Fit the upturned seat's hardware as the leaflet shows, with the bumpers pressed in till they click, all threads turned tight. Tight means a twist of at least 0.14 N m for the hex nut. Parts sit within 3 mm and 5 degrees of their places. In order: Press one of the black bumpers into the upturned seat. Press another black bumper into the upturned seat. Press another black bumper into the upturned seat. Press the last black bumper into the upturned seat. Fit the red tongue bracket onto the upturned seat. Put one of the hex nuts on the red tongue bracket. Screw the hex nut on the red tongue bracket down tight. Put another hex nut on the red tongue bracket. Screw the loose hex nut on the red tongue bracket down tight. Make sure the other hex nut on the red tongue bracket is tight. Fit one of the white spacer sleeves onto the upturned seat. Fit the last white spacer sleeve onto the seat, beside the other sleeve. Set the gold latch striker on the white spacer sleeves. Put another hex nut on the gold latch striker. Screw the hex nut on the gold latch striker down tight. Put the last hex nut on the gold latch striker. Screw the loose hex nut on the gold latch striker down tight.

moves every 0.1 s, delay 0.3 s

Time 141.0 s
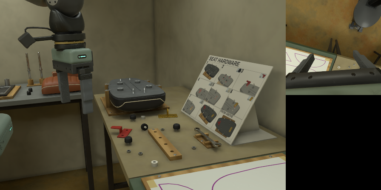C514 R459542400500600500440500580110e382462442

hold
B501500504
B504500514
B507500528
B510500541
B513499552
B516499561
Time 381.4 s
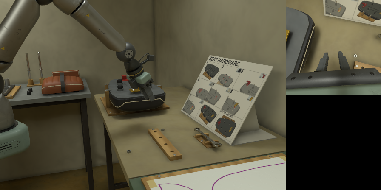C514 R504576532539589524552500414028e418467488

R513526472499524501500
R511523482499515500500
R508517492
R504509498
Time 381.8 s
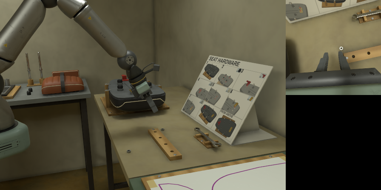C514 R509585518544590504507501400028e419469502

hold
hold
hold
R503508499
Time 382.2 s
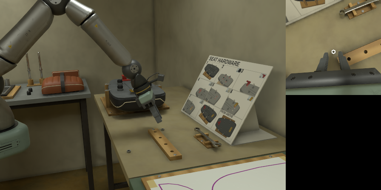C514 R513592513544590497494500400028e424475507

R507515499500501500500
R509518500
R507516500
R505512499
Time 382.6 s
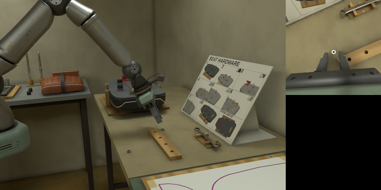C514 R513593513544590497494500400028e425476507

R503507500
R502503500
hold
hold
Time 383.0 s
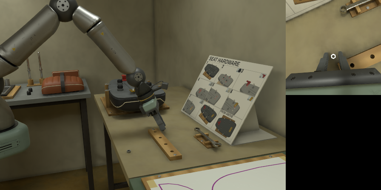C514 R516600512544590497493500400028e429481508

R500499500500500500472
hold
R500500500
hold
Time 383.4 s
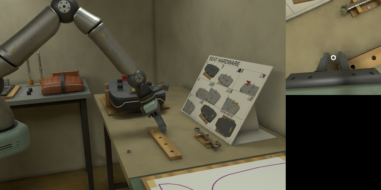C514 R517601512544590497493500400028e430482508

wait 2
R497491501
R495481504500499500500
R492471514500496500500
R489464525500492500500
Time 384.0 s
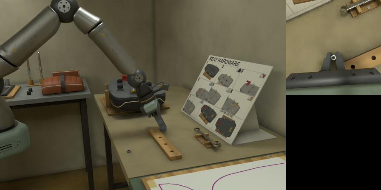C514 R517601512544590497493500400012e430482508

R486462535500488499500
R486464543500485499500
R486467548500483500500
R485469552500482500500
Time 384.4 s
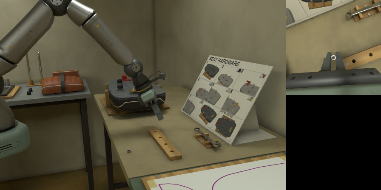C514 R513589518544590500500500400012e423474508

R486473553501481500500
R486476555500481500500
R486479555500483501500
R485483556500484501500
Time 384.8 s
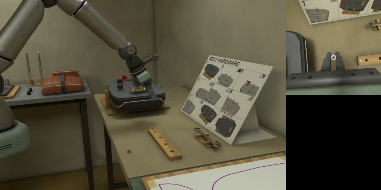C514 R508574539544589511524499403012e414467507

R487491550500487501500e505506509
R490498541500491501500e506508511
R494505526500495500500e505507510
R497510512
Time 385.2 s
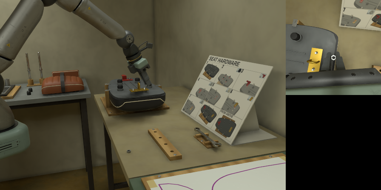C514 R502564564539590522550500413012e413467509

R499507503
hold
R500500500
hold
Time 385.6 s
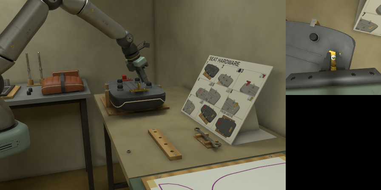C514 R500566577536590525557500418012e415470513

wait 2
R500501500
R500503500
R500504500
R500504500
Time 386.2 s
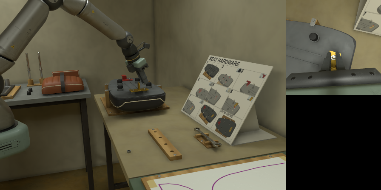C514 R499566577536590525557500418012e416470514

R500504500
R500505500
R500504500
R500504500
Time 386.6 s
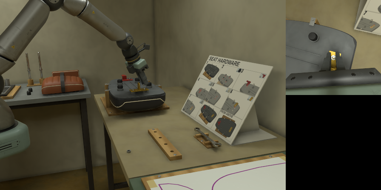C514 R499568577536590525557500418012e416470514

R500504500
R500504500
R500503500
hold
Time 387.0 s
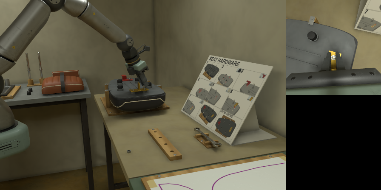C514 R499570577536590525557500418012e417471515

hold
R500501500501508500500
R501501499501517500500
R501501499500524500500
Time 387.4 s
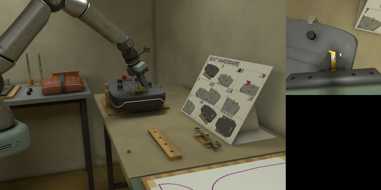C514 R500571577536590525557500418012e417471515

R501501499500529500500
R501501498500532500500
R500501498500532500500
R500501498500527500500
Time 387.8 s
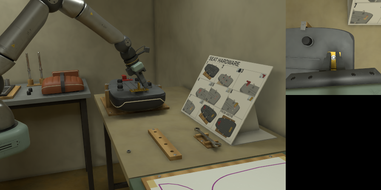C514 R500571576542590514532500405012e412471522

R500501499500520500500
R500501499501511500500
R500501500501504500500
hold
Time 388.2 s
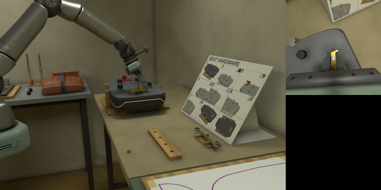C514 R500571576544590495489500401012e406475536

hold
R500501500500500500510
R500501500500500500509
R500500500
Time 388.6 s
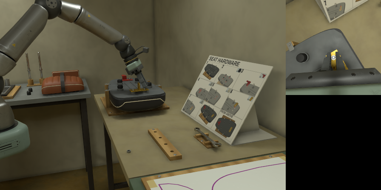C514 R500571575544590492482500402012e405477538

hold
R500499500500500504500
R499498500501500510500
R499498500503500517500
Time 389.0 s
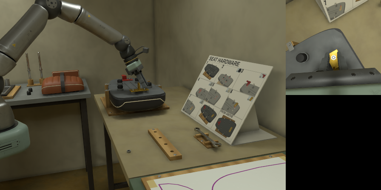C514 R500571575544590492482500402021e405477538

R497500500504500523500
R497502500503496524500
R497502501502489521500
R498501501501483514500
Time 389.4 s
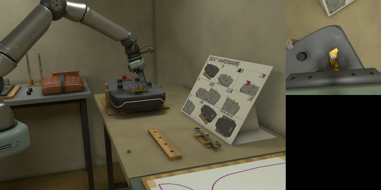C514 R499570576526597495482500402021e412478534

R499501500500478505500
R499501500500469501500
R500500500500458500500
R501500500500451500500
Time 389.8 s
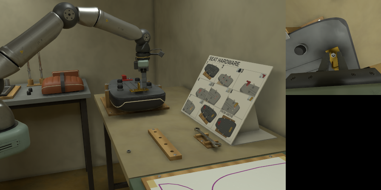C514 R498571576500600500502500400021e424487529

R500500500500448500500
R500500500500448500500
R500500500500448500500
R500500500500447500500
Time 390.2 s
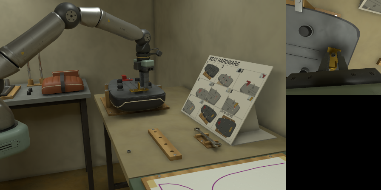C514 R498571576500600500563500422021e427487526

R500500500500448500500
R500500500500448500500
R500501500500448500500
R500501500500448500500e509505489
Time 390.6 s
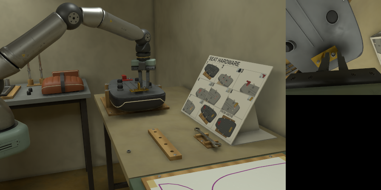C514 R498571576500600500600500492021e430488522

R500500500500448500500
R500500500500451500500
R500502500500457500500
R500503500500466500500
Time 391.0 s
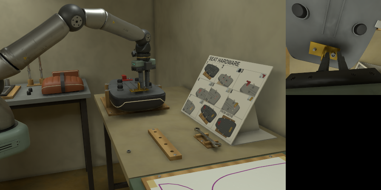C514 R498571576500600500575500566021e433489518

R500502500500477500500
R500501500500487500479
R500501500
hold
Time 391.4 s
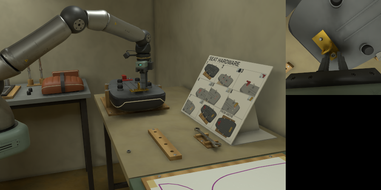C514 R498572576500600500525500597021e435491514

hold
R500501500500510500500
R500501500500528500500
R500501500500543500500
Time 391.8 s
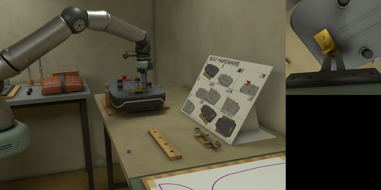C514 R498572576500600500518500598012e436492514

R500501500500551500500
R500501500500554500500
R500501500500555500500
R500501500500555500500
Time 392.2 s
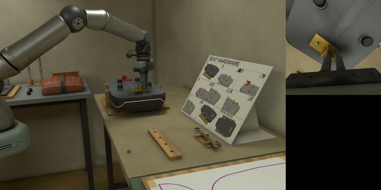C514 R498572576500600500562500579012e434491516

R500501501500555500500
R500501501500555500500
R500501501500555500500
R500501501500556500500
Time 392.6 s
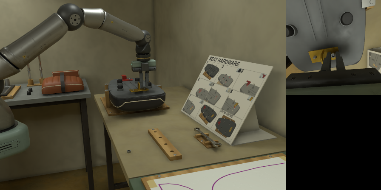C514 R498572576500600500600500506012e431489520

R500501500500555500500
R501501500500555500500
R501501500500555500500
R501501500500552500500e495500507
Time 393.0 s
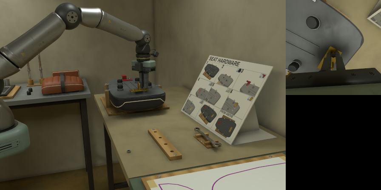C514 R498572576500600500570500429012e428488525

R501501500500545500500
R501501500500535500500
R501501500500524500500
R501501500500514500510
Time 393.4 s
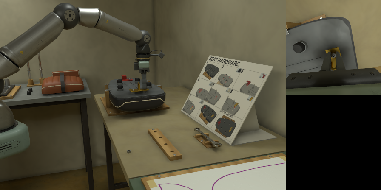C514 R498572576500600500497500400012e425487529

R501501500500506500508
hold
hold
R500498500500490500500
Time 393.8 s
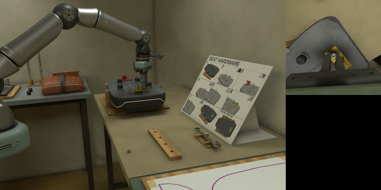C514 R498572576500600500466500406022e424487531

R500496500500473500500
R500496500500459500500
R500498500500452500500
R500500500500449500500
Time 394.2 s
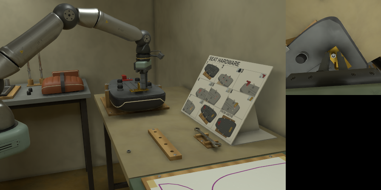C514 R498572576500600500477500403020e424488531

R500500499500448500500
R500500500500448500500
R500500500500447500500
R500501500500448500500
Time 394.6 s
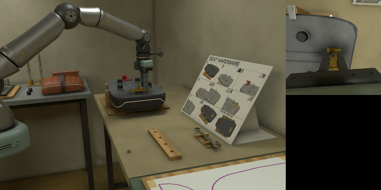C514 R498571576500600500548500413020e426487527

R499501500500448500500
R499500500500448500500
R500500500500447500500
R500500500500448500500
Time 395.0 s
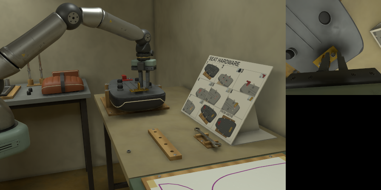C514 R498571576500600500597500474020e429488523

R500500500500448500500
R500501500500451500500
R501502500500457500500
R500503500500467500500e507505492
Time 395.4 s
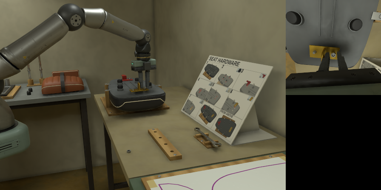C514 R498571576500600500585500552020e432489519

R500503500500478500500
R500502499500487500480
R500500500
hold
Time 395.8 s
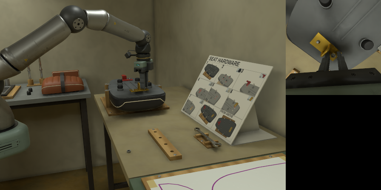C514 R498572576500600500542500591020e435491515

hold
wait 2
R500499500500518500500
R500499500500536500500
R500499500500546500500
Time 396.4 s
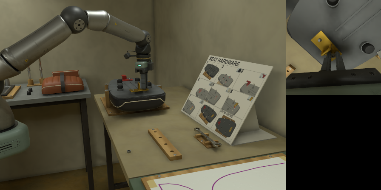C514 R498572576500600500534500594012e435491515

R500499500500550500500
R500499500500552500500
R500499500500552500500
R500499500500552500500
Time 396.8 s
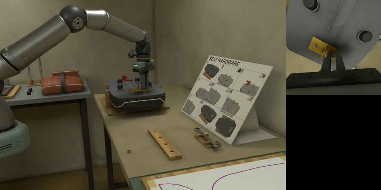C514 R498572576500600500572500569012e434490517

R500499500500552500500
R500499500500552500500
R500499500500553500500
R500499500500553500500
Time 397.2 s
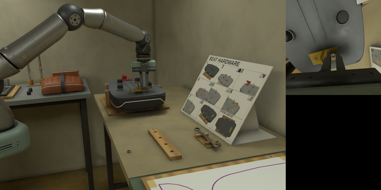C514 R498572576500600500600500496012e430489521

R501499500500552500500
R501499500500552500500
R501499500500551500500
R501499500500546500500
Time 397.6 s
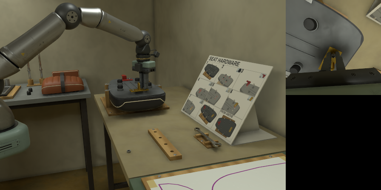C514 R498572576500600500566500425012e427487525

R501499500499539500500
R501499500499528500500
R501499500500518500510
R501499500500509499508
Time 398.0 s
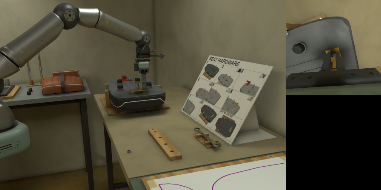C514 R498573576500600501496501400012e424487530

hold
hold
R500500499500496500500
R500498500500482500500
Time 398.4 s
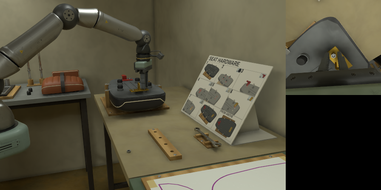C514 R498572576500600500465500406020e423488532

R500497500500466500500
R500498500500455500500
R500499500500449501500
R500499500500448501500
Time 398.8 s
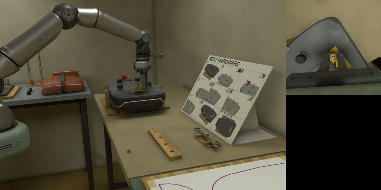C514 R498572576500600500477500403020e424487531

R500500500500448500500
R499500500500448500500
R499500500500448500500e509502488
R500500500500448500500
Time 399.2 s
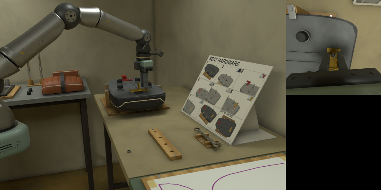C514 R498571576500600500549500413020e426487527

R500501499500448500500
R500501500500448500500
R500500500500448500500
R500500500500448500500
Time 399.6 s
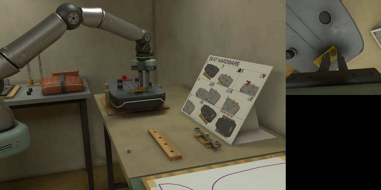C514 R498571576500600500597500475020e430488522

R500500500500449500500
R500501500500454500500
R500502500500461500500
R500503500500472500500
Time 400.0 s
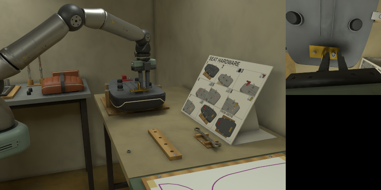C514 R498571576500600500585500552020e432489518

R500503500500483500480
R500501500500491500500
hold
hold
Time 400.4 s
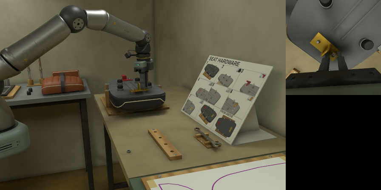C514 R498572576500600500542500591020e435491515

R500500500500504500500
R500500500500518500500
R500500500500534500500
R500500500500545500500
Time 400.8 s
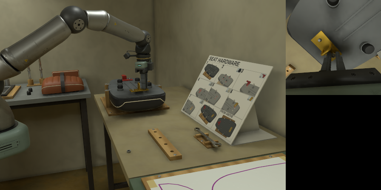C514 R498572576500600500534500594012e435491515

R500500500500550500500
R500500500500552500500
R500500500500552500500
R500500500500552500500
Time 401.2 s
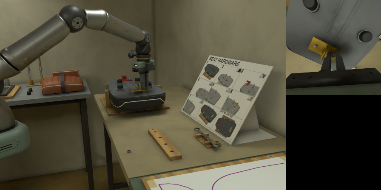C514 R498572576500600500573500569012e433490517

R500500500500552500500
R500500500500553500500
R500500500500553500500
R500500500500552500500
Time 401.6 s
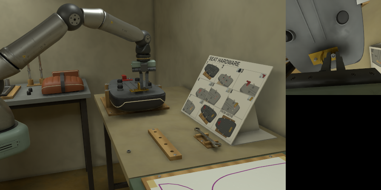C514 R498572576500600500600500496012e430488521

R500500500500552500500
R500500500500552500500e496500507
R501500500500551500500
R501500500500546500500
